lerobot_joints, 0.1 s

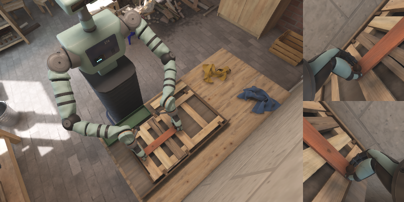R joints 48 35 -52 78 48 -71 73, 584 -176 80, 0 0 -100, 100 -3 0, 27, tips 13 19 105, 20 59 106, 5 59 105. L joints 54 24 -55 70 46 -72 75, 592 89 82, 0 0 -100, -100 3 0, 28, tips 13 -19 105, 20 -59 106, 5 -59 105. Torso joints 336. Base. Camera 823 -211 1085, -41 27 -87, 64 76 -7
{"right_j1.pos": 47.9, "right_j2.pos": 35.4, "right_j3.pos": -51.9, "right_j4.pos": 78.1, "right_j5.pos": 47.9, "right_j6.pos": -71.4, "right_j7.pos": 73.4, "right_grip.pos": 34, "right_thumb_x.pos": 12.9, "right_thumb_y.pos": 18.9, "right_thumb_z.pos": 104.8, "right_index_x.pos": 19.8, "right_index_y.pos": 59.1, "right_index_z.pos": 105.6, "right_middle_x.pos": 5.4, "right_middle_y.pos": 58.8, "right_middle_z.pos": 105.5, "left_j1.pos": 53.5, "left_j2.pos": 24.3, "left_j3.pos": -54.9, "left_j4.pos": 70.0, "left_j5.pos": 45.6, "left_j6.pos": -72.2, "left_j7.pos": 74.8, "left_grip.pos": 34, "left_thumb_x.pos": 12.9, "left_thumb_y.pos": -18.9, "left_thumb_z.pos": 104.8, "left_index_x.pos": 19.7, "left_index_y.pos": -59.1, "left_index_z.pos": 105.6, "left_middle_x.pos": 5.4, "left_middle_y.pos": -59.0, "left_middle_z.pos": 105.2, "t1.pos": 335.9, "forward.pos": 0.0, "left.pos": 0.0, "turn_left.pos": 0.0}

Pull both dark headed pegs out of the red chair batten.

{"right_j1.pos": 47.7, "right_j2.pos": 35.1, "right_j3.pos": -52.0, "right_j4.pos": 77.4, "right_j5.pos": 47.4, "right_j6.pos": -70.8, "right_j7.pos": 73.2, "right_grip.pos": 35, "right_thumb_x.pos": 13.0, "right_thumb_y.pos": 18.9, "right_thumb_z.pos": 104.9, "right_index_x.pos": 19.7, "right_index_y.pos": 58.3, "right_index_z.pos": 105.2, "right_middle_x.pos": 5.4, "right_middle_y.pos": 59.5, "right_middle_z.pos": 105.3, "left_j1.pos": 53.3, "left_j2.pos": 24.1, "left_j3.pos": -55.1, "left_j4.pos": 69.4, "left_j5.pos": 45.2, "left_j6.pos": -71.5, "left_j7.pos": 74.6, "left_grip.pos": 34, "left_thumb_x.pos": 12.9, "left_thumb_y.pos": -18.7, "left_thumb_z.pos": 104.9, "left_index_x.pos": 19.6, "left_index_y.pos": -59.4, "left_index_z.pos": 105.7, "left_middle_x.pos": 5.4, "left_middle_y.pos": -58.5, "left_middle_z.pos": 104.9, "t1.pos": 335.9, "forward.pos": 0.1, "left.pos": 0.0, "turn_left.pos": 0.0}
